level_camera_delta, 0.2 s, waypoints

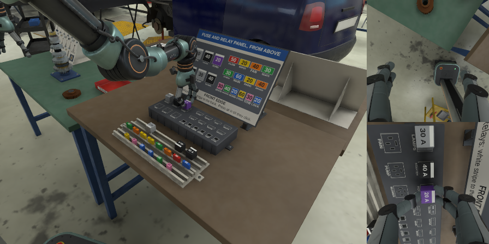R 18 498 825, 5 100 4, 67 -6 74, 21, tips 0 -19 144, 12 19 146, -12 19 146. L -729 358 994, 0 100 0, 96 0 -29, 126, tips 0 75 145, 12 -74 147, -12 -74 147. Base. Camera 1442, 1 59 81, 100 -1 0

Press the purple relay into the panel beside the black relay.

R500504499500500500485t500529485i500475489m500474488 L501500500 B500500500
